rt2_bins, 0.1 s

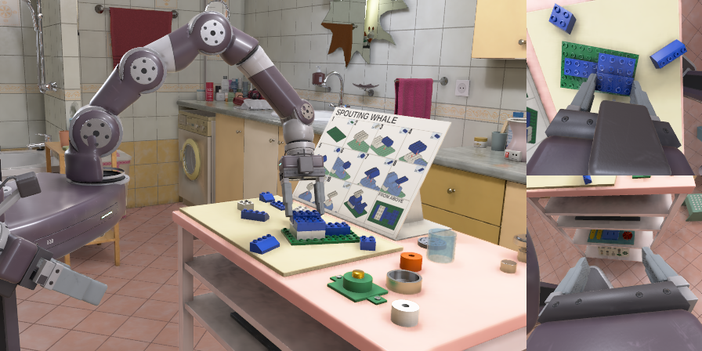R 274 -212 93, 42 70 -58, 87 -49 5, 94. L 484 341 67, 19 -36 -91, -90 -44 -1, 62. Base. Camera 692 -800 391, -25 94 -21, 96 26 2

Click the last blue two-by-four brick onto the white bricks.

0 128 128 128 128 128 128 0 128 128 127 128 128 128 114 128 128 128
